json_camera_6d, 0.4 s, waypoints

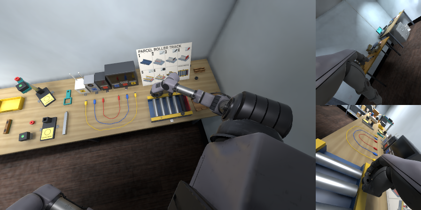R -7 -74 943, 2 39 92, -100 -2 3, 22, tips 14 27 124, 22 64 125, 5 65 125, -11 40 59, -27 38 54. L -487 558 451, 4 75 66, 36 -62 69, 96, tips 15 12 123, 26 -105 124, 5 -106 125, -16 -106 122, -40 -102 103. Base. Head -60 68. Camera 924, 0 -38 -93
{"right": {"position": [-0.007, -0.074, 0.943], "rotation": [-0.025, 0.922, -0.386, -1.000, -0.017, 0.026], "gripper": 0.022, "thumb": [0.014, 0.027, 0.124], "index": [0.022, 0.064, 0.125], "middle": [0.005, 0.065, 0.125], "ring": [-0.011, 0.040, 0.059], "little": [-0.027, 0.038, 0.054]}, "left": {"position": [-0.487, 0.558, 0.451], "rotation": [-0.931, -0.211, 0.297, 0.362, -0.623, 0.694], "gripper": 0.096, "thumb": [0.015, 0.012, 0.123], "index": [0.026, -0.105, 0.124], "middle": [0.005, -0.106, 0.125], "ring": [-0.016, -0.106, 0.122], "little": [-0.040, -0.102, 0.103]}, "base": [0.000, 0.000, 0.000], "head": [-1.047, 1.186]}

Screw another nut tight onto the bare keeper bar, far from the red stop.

{"right": {"position": [-0.009, -0.074, 0.944], "rotation": [-0.799, 0.558, -0.225, -0.602, -0.737, 0.309], "gripper": 0.007, "thumb": [0.016, 0.038, 0.121], "index": [0.022, 0.058, 0.123], "middle": [0.005, 0.058, 0.123], "ring": [-0.011, 0.041, 0.057], "little": [-0.027, 0.039, 0.052]}, "left": {"position": [-0.487, 0.558, 0.451], "rotation": [-0.931, -0.211, 0.297, 0.362, -0.622, 0.695], "gripper": 0.096, "thumb": [0.015, 0.012, 0.123], "index": [0.026, -0.105, 0.124], "middle": [0.005, -0.106, 0.125], "ring": [-0.016, -0.106, 0.122], "little": [-0.040, -0.102, 0.103]}, "base": [0.000, 0.000, 0.000], "head": [-1.046, 1.186]}
